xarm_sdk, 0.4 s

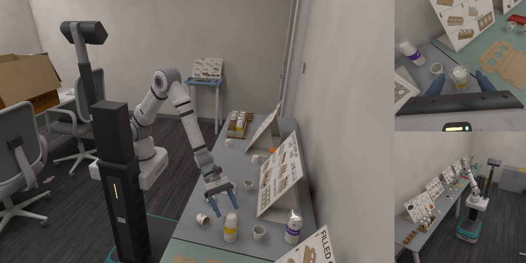R -247 -555 910, -53 -59 -61, -75 66 1, 74. Base. Camera -977 -677 1606, 86 28 -43, 31 -95 -1
arm.set_servo_cartesian([-247.2, -555.5, 910.5, 179.0, -52.1, -130.6])
arm.set_gripper_position(575)
base.move(0.0, 0.0, 0.0)

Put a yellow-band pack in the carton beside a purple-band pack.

arm.set_servo_cartesian([-260.5, -570.6, 893.6, 179.0, -52.2, -130.6])
arm.set_gripper_position(443)
base.move(0.2, 0.0, 0.0)
